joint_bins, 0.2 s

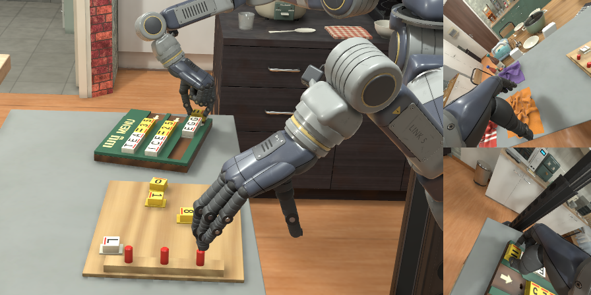R joints 57 81 -105 70 107 -105 -146, 383 -354 45, -2 0 -100, -94 33 2, 12, tips 15 29 124, 15 66 125, 6 45 62, -11 43 56, -22 42 51. L joints 81 68 -39 81 66 -97 -19, 428 548 249, 0 0 -100, -100 0 0, 96, tips 15 12 123, 21 -106 124, 4 -106 125, -13 -107 122, -28 -104 102. Torso joints 597. Base. Camera 596 1319 716, -15 -90 -41, -99 14 5

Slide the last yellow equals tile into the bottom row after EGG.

128 127 128 128 127 129 128 0 128 128 128 128 128 128 128 128 128 128 128 128 128 128 128 128 128 128 128 128 128 128 255 128 128 128 128 128 128 128 128 128 128 128 128 128 128 128 128 128 128 128
